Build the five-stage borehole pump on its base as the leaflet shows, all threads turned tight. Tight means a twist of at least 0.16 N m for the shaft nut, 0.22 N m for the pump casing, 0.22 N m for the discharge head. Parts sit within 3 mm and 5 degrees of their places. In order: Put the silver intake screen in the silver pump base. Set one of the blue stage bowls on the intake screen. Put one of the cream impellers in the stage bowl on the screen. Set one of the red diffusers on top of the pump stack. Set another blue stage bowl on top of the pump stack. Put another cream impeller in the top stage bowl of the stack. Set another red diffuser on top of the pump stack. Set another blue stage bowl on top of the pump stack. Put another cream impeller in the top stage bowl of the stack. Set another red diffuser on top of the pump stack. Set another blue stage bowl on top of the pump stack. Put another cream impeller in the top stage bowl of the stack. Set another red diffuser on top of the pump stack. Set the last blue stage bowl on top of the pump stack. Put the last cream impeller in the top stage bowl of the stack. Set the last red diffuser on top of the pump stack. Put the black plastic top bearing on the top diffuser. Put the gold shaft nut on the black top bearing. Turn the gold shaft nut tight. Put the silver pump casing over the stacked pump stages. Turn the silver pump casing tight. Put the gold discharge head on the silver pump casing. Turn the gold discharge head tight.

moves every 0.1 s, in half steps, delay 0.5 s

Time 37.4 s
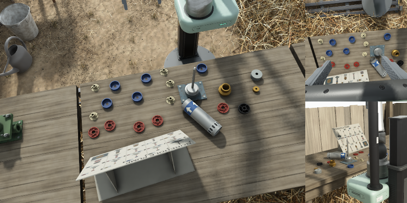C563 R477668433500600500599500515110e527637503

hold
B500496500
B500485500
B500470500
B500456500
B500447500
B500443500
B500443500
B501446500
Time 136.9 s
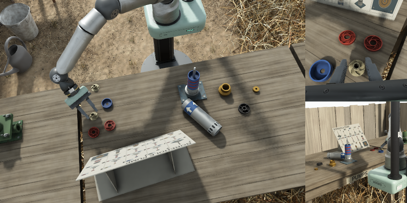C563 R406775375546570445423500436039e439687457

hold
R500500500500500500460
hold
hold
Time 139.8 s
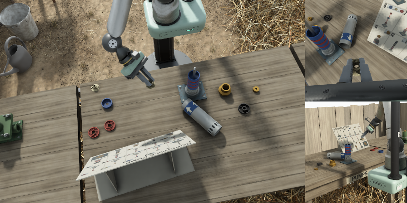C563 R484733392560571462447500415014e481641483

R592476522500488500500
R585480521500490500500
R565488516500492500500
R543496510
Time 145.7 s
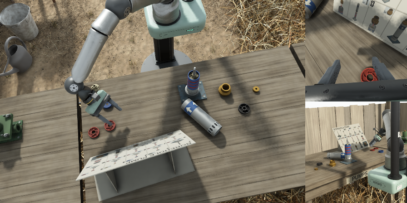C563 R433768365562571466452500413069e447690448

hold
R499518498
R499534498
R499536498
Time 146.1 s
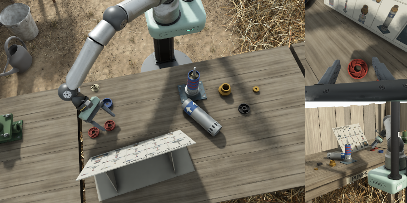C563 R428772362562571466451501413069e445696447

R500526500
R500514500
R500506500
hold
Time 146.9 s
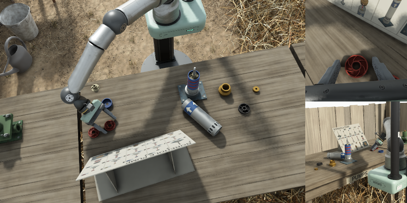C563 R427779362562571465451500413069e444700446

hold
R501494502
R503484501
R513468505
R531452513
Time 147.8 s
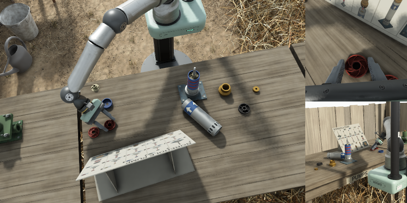C563 R429775363562571465451500413050e445696446

R586452535
R584450534502496499500
R581448533502494499500
R579444532500494500500
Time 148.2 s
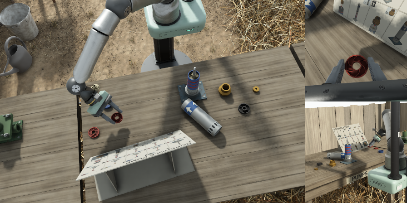C563 R443764368562571466452500412050e454678451

R576442531500494500500
R576440531
R578442530502496499500
R581442533500494500500
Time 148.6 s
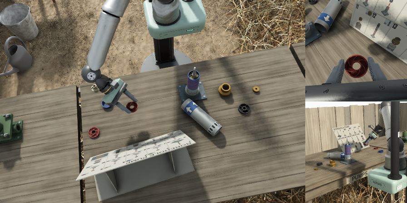C563 R461752376563571468455500411050e465662459

R581448533500494500500
R582454535
R586460535500496500500
R589464536500496500500
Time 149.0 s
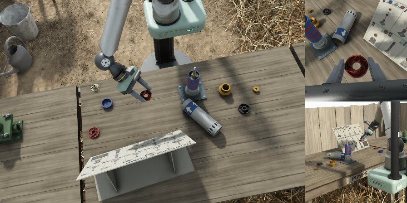C563 R478740383564571470457500410050e475650469

R591470536502496499500
R592474538
R588480535500496500500
R580486531
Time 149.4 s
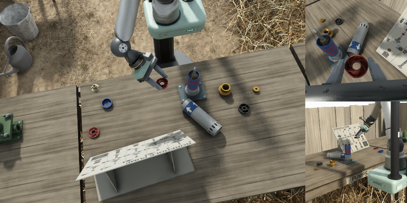C563 R497729390565571472460499408050e484641480

R562494524
R539500516
R519502509
R507502501
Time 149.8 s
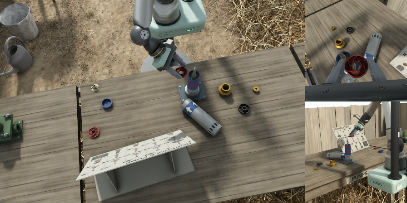C563 R517723398565571474463500407050e492637491

hold
hold
R498500501
R498506501
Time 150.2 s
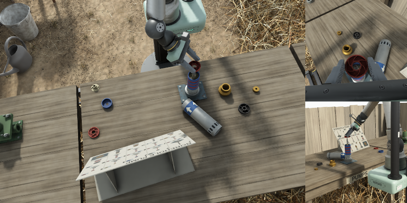C563 R527723402565571474463500407050e494635495

R499514503
R501522502
R500524500
R499526498
R500530500
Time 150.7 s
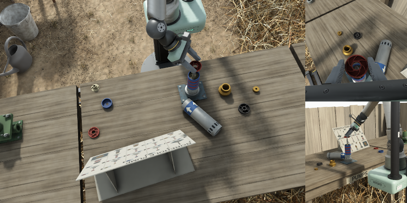C563 R527723402566571474463500407050e494635495

R500534500
R500538500
R500534500
R500524500
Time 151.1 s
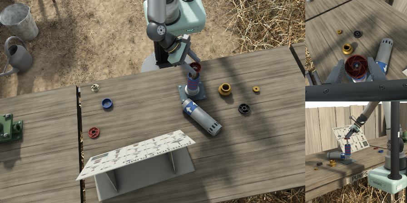C563 R527728402566571474463500407050e494636492

R498516501
R498512501
R500510500
hold
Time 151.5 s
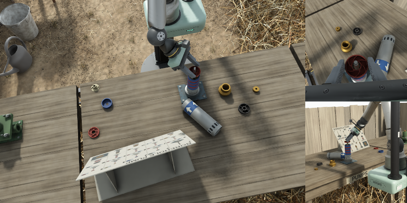C563 R527736402566571474463500407050e493638488

hold
hold
hold
R500502500500500500519
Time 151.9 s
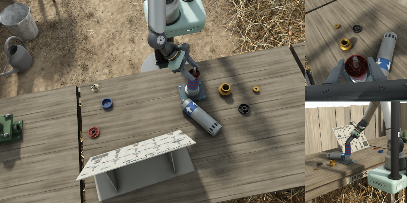C563 R527739402566571474463500407050e493638486

hold
hold
hold
R498498501
R490496502
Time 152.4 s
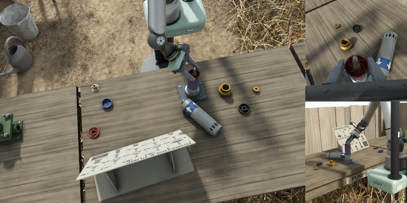C563 R527739402566571474463500407067e493638486

R476496506
R454498509
R432502509
R415508505
R406516498
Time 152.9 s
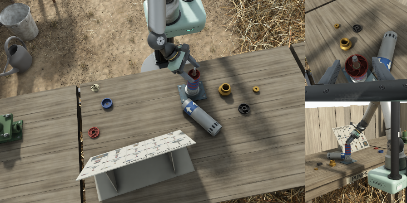C563 R526739402566571474463500407069e492638486

R404524493
R405528490500498500500
R405530486
R406534483
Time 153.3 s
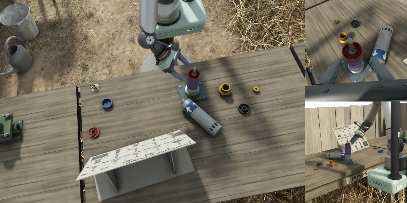C563 R512740404566571474463500407069e489639486

R406536483
R408536482
R406532483
R405530486
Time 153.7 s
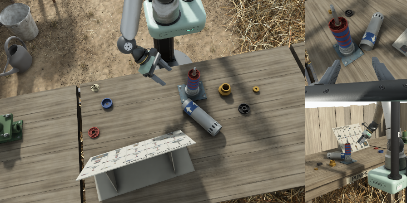C563 R491745402566571474464500407069e480643478

R406528487
R405528486
R407530485
R406532483
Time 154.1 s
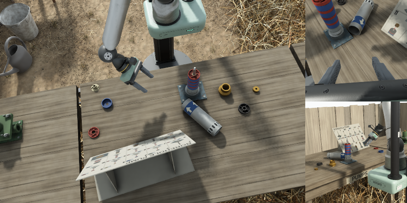C563 R470753398566571475464500407069e470651469

R405534486
R408534487
R418534486
R432532487
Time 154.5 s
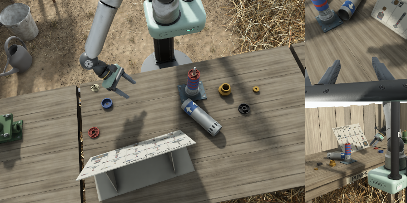C563 R449759395566571475464500407069e459662463

R455526491
R474520496
hold
hold
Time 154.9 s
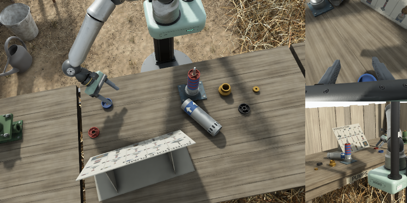C563 R429767392566571475464500407069e447676458

hold
R500500500
R500504500
R500518500
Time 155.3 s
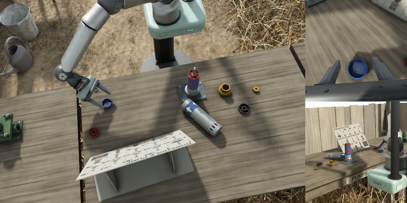C563 R422771391566571475464500407069e442682456

R500534500
R500536500
R499526498
R500514500
R500506500
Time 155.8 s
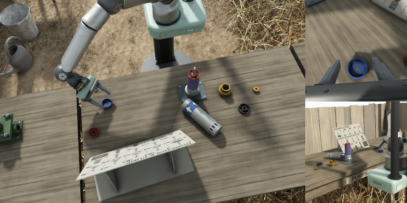C563 R423772391566571474464500407069e442683456

hold
hold
R500500500500500500465
hold
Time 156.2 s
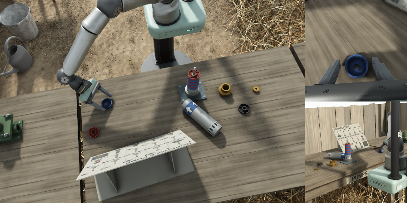C563 R423778391566571474464500407069e441686455

hold
hold
R502494499
R503482501
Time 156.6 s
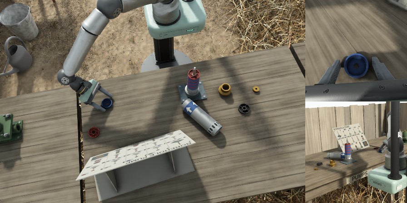C563 R423779391566571474464500407052e441687455

R514468503
R532454504
R554444504
R573444508
R584450510
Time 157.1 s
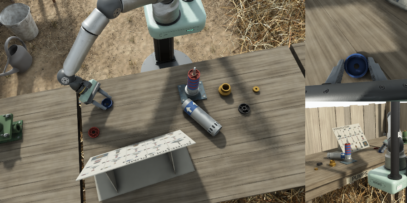C563 R423778391566571474464500407050e441685455

R589452510
R587452511
R584448510
R584444510
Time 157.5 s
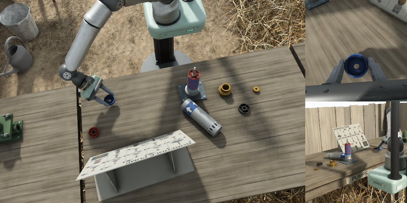C563 R431767392566571474464500407050e449673458

R582442509
R579438508
R579438508
R580440510
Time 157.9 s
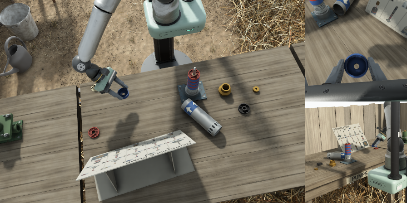C563 R451756394566571474464500407050e462659464

R583444511
R586448509
R591454510
R593462509
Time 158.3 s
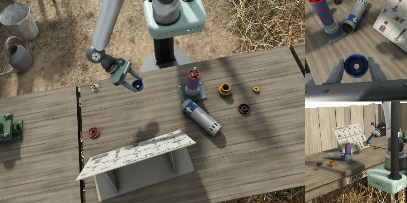C563 R469743396566571474464500407050e473648473

R595468510
R595472510
R595476510
R593482509
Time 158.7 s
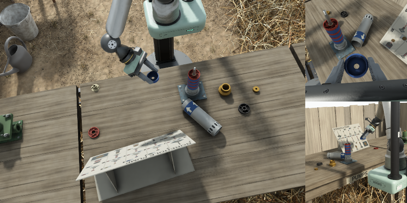C563 R487731398566571474464500407050e483640483

R586488509
R566494507
R541500505
R520504502
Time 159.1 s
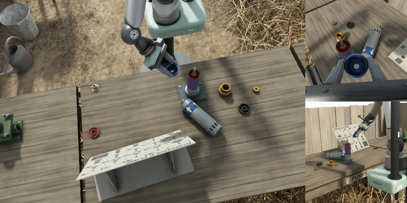C563 R508725400566571474464500407050e491637491

R509502501
hold
hold
hold
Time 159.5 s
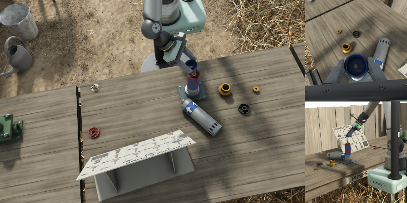C563 R525723402566571474464500407050e494635495

R498510501
R498520501
R499524498
R500524500
R500526500
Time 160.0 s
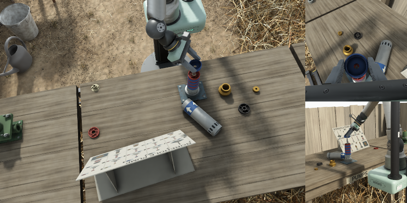C563 R527723402566571474464500407050e495635495

R500528500
R500534500
R500536500
R500530500
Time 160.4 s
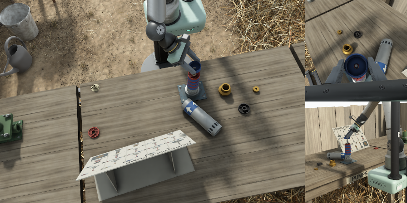C563 R526727402566571474464500407050e494636492

R500520500
hold
R500502500
hold
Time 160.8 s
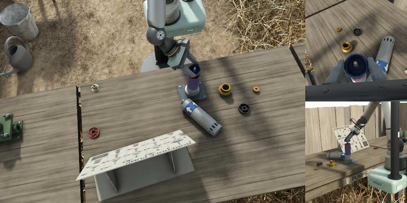C563 R526734402566571474464500407050e493637488

hold
R500502500500500500519
hold
hold
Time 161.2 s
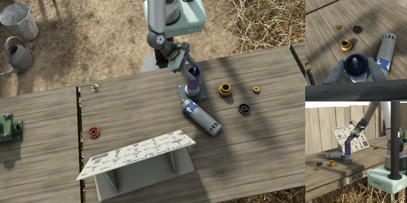C563 R527737402566571474464500407050e493638487

hold
R494498502
R483496507
R463496511
R440496517500498500500
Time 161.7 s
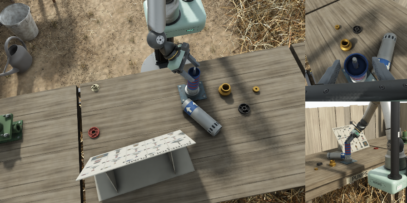C563 R526737402566571474464500407069e493638486

R419502519500496500470
R406508518500494500500
R400516514500492500500
R399524512500490500500
R400528509501488502500
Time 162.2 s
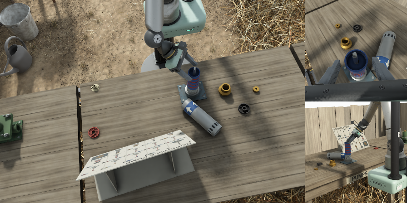C563 R521737404566571474464500407069e491638488

R400532509501488502500
R402532509500490500500
R402530509500492500500
R400528509500492500500
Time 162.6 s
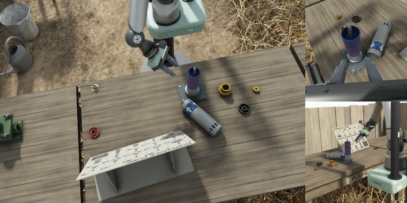C563 R500739408567570478469500405039e485640484

R400526509500492500500
R399528508500492500500
R399528508501492502500
R401530507501492502500
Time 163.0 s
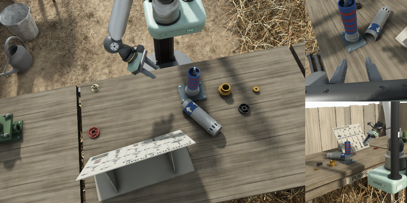C563 R478746410569571483477500403039e474646476

R402530509500492500500
R402530509500492500500
R402530509500492500500
R401532507500492500500
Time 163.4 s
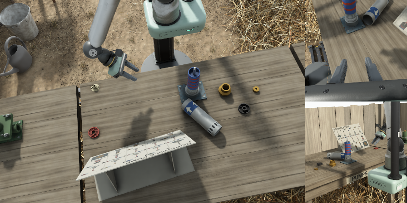C563 R456752412570571488483500401039e462655469

R401534507500492500500
R407532506500492500500
R417532509500492500500
R435530506500494500500
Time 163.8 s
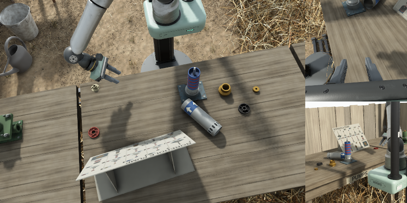C563 R434758414570571492489500401039e449667464

R460524504
R481514501
hold
hold
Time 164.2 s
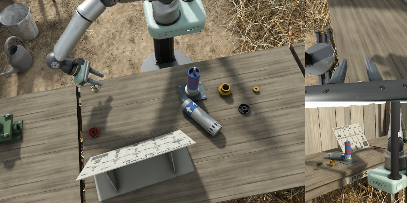C563 R413765415571570497496500400039e436683462

hold
hold
hold
R501500497
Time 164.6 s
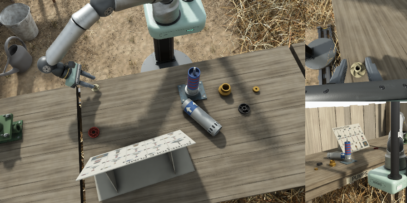C563 R405770416571570498498500400039e432690462

hold
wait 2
R501518497
R501534497
R501536497
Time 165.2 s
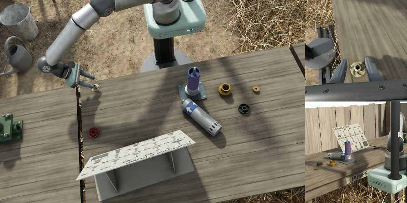C563 R405769416571570498498500400039e432690462

R500528500
R500514500
hold
hold
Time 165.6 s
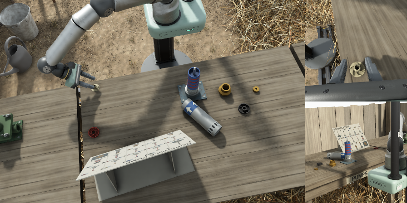C563 R405772416571570498498500400039e432692461

R500500500500502500460
hold
hold
hold
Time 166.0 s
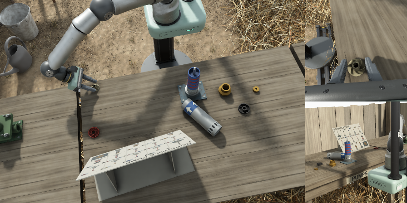C563 R405777416571570498497500400039e431694460

hold
R502490499
R508476499
R527460497501502502500
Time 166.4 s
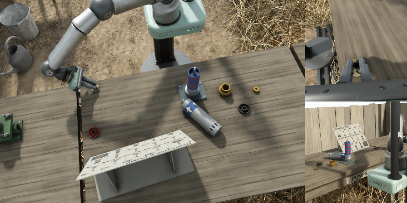C563 R405777416571570498497500400014e431694461

R548448495500506500500
R569446493500508500500
R584450493500510500500
R594454491500510500500
R594458491500510500500
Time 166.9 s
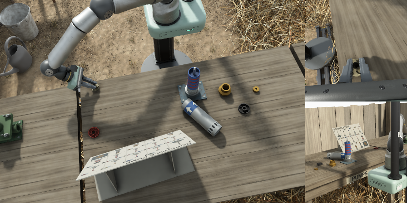C563 R407773415571571497496500400014e434688461

R593460489500512500500
R594460491500512500500
R594456491499510498500
R590454488499510498500
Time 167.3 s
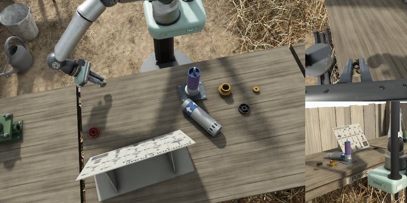C563 R423762414570571492490500401014e446670464

R589450489502508499500
R589448489502508499500
R589450489500508500500
R589452491500506500500
